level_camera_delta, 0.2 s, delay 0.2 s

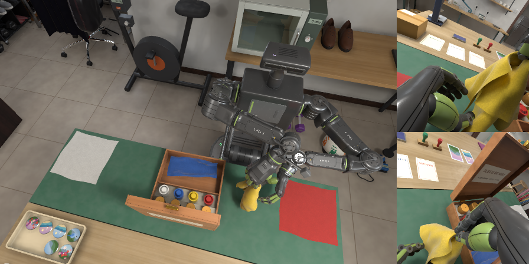R 236 877 323, 0 100 -1, -84 -1 -55, 0, tips 14 45 124, 21 54 127, 3 51 126, -13 47 121, -28 49 109. L 277 1004 331, -86 49 -13, -14 1 99, 32, tips 15 -23 124, 21 -70 126, 4 -70 126, -12 -71 122, -28 -73 109. Base. Camera 1864, 1 84 54, 100 -1 0

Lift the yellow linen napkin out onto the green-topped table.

R500500500t505533482i498477490m502490495r500500500l500500500 L497493498500500500501t500500500i500500500m500500500r500500500l500500500 B500500500
